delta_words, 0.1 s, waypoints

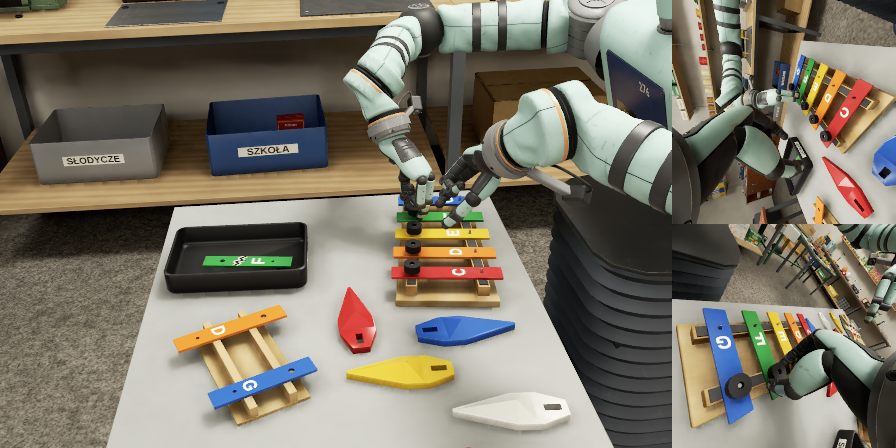R 102 548 942, 0 100 1, 49 1 -87, 9, tips 12 23 104, 13 53 105, 5 37 61. L 120 444 758, -57 82 -2, 5 0 -100, 23, tips 12 -15 104, 13 -64 105, 6 -37 62. Camera 1395, -2 52 86, 100 4 0

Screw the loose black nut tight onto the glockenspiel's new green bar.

R left 2 tipnear 1 cw 16 close 9t501507499i501492498m500500500 L near 1 tipright 1 open 1t500500500m500500499
